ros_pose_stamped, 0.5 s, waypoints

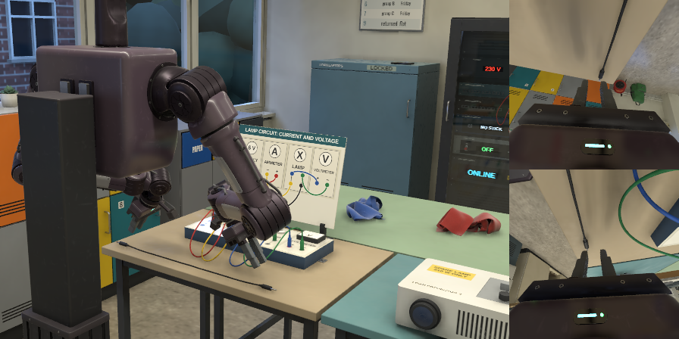R 397 -176 918, 8 -54 -84, 100 0 9, 23. L 402 294 920, 8 57 -82, -99 -3 -11, 23. Base. Camera -906 -1023 1546, 81 54 -23, 56 -83 2
right_pose: {position: {x: 0.3971, y: -0.1759, z: 0.9178}, orientation: {x: 0.687, y: 0.669, z: -0.167, w: 0.230}}
right_gripper: {position: 0.0227}
left_pose: {position: {x: 0.4019, y: 0.2942, z: 0.9201}, orientation: {x: -0.695, y: 0.653, z: 0.175, w: 0.245}}
left_gripper: {position: 0.0227}
base: {forward: 0.0000, left: 0.0000, turn_left: 0.000}

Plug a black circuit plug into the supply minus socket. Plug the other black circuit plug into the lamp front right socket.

right_pose: {position: {x: 0.3827, y: -0.1851, z: 0.9009}, orientation: {x: 0.670, y: 0.664, z: -0.236, w: 0.231}}
left_pose: {position: {x: 0.3877, y: 0.3087, z: 0.9026}, orientation: {x: -0.666, y: 0.668, z: 0.238, w: 0.230}}
base: {forward: 0.0001, left: 0.0000, turn_left: 0.000}
